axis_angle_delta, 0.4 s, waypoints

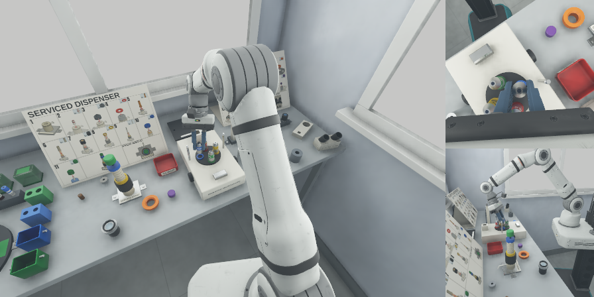R 548 168 978, -41 7 -91, 17 99 0, 22. Base. Camera 4 141 1525, 69 -8 -72, -11 -99 0

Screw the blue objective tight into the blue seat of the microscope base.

position: 0.1 0.1 -1.8; rotation: -0.06 0.01 -1.00 0.6; gripper: 0.0
base: 0.0 0.0 0.0
